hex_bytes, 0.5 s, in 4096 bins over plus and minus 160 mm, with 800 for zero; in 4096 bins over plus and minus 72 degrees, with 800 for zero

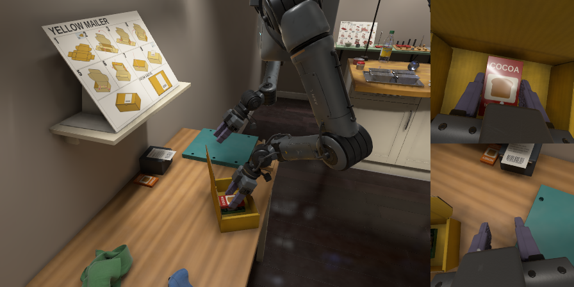R 12 578 1037, -65 75 -15, -25 -2 97, 40. L 57 698 778, -50 86 -9, -17 0 99, 56. Base. Camera 1569, 0 51 86, 100 0 0

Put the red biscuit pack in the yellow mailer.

80080080080080080092E7A78028A58008008003B5800800800
